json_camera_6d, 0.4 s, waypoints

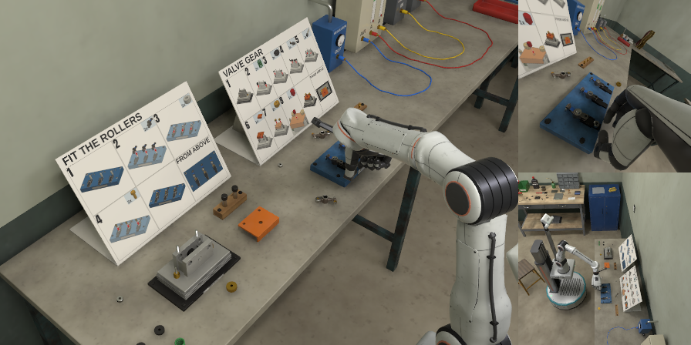R 277 -1 1608, -7 70 71, 64 -52 57, 6, tips 24 47 155, 25 87 157, 9 62 105, -14 57 94, -31 56 84. Base. Camera 1099, 0 -75 -67
{"arm": {"position": [0.277, -0.001, 1.608], "rotation": [-0.769, -0.488, 0.413, 0.636, -0.516, 0.573], "gripper": 0.006, "thumb": [0.024, 0.047, 0.155], "index": [0.025, 0.087, 0.157], "middle": [0.009, 0.062, 0.105], "ring": [-0.014, 0.057, 0.094], "little": [-0.031, 0.056, 0.084]}, "base": [0.000, 0.000, 0.000]}

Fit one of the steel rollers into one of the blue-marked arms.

{"arm": {"position": [0.273, -0.004, 1.611], "rotation": [-0.768, -0.488, 0.414, 0.637, -0.516, 0.573], "gripper": 0.000, "thumb": [0.024, 0.052, 0.155], "index": [0.026, 0.081, 0.157], "middle": [0.009, 0.062, 0.105], "ring": [-0.014, 0.057, 0.094], "little": [-0.031, 0.056, 0.084]}, "base": [0.000, 0.000, 0.000]}
